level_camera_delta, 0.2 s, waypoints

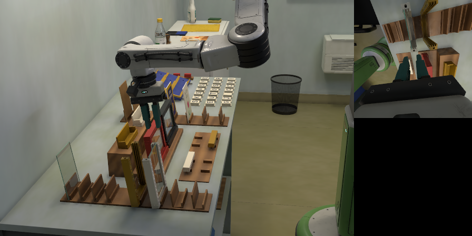R -86 554 1372, 14 99 -3, -97 14 17, 20. Base. Camera 778, -1 37 93, 100 3 0

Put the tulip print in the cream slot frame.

R507492557500500500500 B500500500
